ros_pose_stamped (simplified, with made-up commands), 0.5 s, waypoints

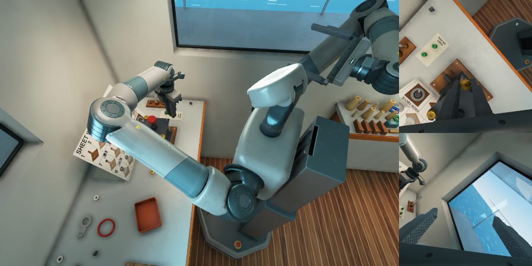R 55 -267 1406, 95 -30 -8, -17 -72 67, 128. L 509 -78 1023, 0 0 -100, -98 22 0, 24. Base. Camera 86 430 1783, 26 -50 -82, -89 -45 0
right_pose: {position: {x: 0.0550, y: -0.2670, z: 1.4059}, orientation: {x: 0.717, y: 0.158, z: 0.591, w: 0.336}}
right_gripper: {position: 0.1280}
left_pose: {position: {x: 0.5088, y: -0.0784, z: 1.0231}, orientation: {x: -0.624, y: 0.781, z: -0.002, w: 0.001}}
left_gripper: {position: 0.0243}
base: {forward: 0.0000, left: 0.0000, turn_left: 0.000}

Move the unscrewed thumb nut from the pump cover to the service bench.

right_pose: {position: {x: 0.0555, y: -0.2676, z: 1.4057}, orientation: {x: 0.717, y: 0.158, z: 0.590, w: 0.336}}
left_pose: {position: {x: 0.4651, y: -0.1170, z: 0.9158}, orientation: {x: -0.340, y: 0.940, z: -0.002, w: -0.002}}
left_gripper: {position: 0.0000}
base: {forward: 0.0001, left: 0.0001, turn_left: 0.000}
